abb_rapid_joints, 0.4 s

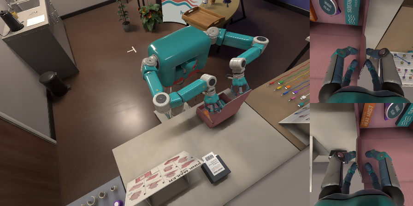R joints 85 37 -66 109 64 -94 45, 485 -73 198, 46 0 -89, 66 67 34, 30, tips 0 -22 123, 22 0 123, 0 22 123, -21 0 123. L joints 77 51 -61 118 63 -93 38, 486 157 198, 47 0 -88, -66 67 -35, 30, tips 0 21 123, 21 0 123, 0 -22 123, -22 0 123. Torso joints 408. Base. Camera 765 -564 1035, -53 21 -82, 51 85 -11
T_ROB_R: MoveAbsJ [85.1,37.2,-66.3,109.3,63.6,-94.0,44.8], vmax, fine, tool0;
T_ROB_R: g_MoveTo 30.4;
T_ROB_R: Set_thumb [0.0,-21.9,123.4];
T_ROB_R: Set_index [21.5,0.0,123.3];
T_ROB_R: Set_middle [0.0,21.9,123.0];
T_ROB_R: Set_ring [-21.2,0.0,122.7];
T_ROB_L: MoveAbsJ [77.2,50.8,-60.6,118.3,63.3,-92.8,38.1], vmax, fine, tool0;
T_ROB_L: g_MoveTo 30.2;
T_ROB_L: Set_thumb [0.0,21.4,122.8];
T_ROB_L: Set_index [21.4,0.0,123.1];
T_ROB_L: Set_middle [0.0,-22.2,123.4];
T_ROB_L: Set_ring [-21.6,0.0,123.1];
Set_torso [408.3];
Set_base [0.0,0.0,0.0];

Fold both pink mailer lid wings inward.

T_ROB_R: MoveAbsJ [79.4,50.1,-62.3,112.0,72.8,-76.1,0.2], vmax, fine, tool0;
T_ROB_R: g_MoveTo 29.8;
T_ROB_R: Set_thumb [0.0,-21.6,122.7];
T_ROB_R: Set_index [21.8,0.0,123.4];
T_ROB_R: Set_middle [0.0,21.5,123.1];
T_ROB_R: Set_ring [-21.5,0.0,122.8];
T_ROB_L: MoveAbsJ [70.4,62.7,-54.9,116.6,75.9,-74.2,-9.8], vmax, fine, tool0;
T_ROB_L: g_MoveTo 29.0;
T_ROB_L: Set_thumb [0.0,20.8,122.5];
T_ROB_L: Set_index [21.7,0.0,123.2];
T_ROB_L: Set_middle [0.0,-22.5,123.9];
T_ROB_L: Set_ring [-21.5,0.0,123.1];
Set_torso [406.7];
Set_base [-0.1,0.0,0.0];
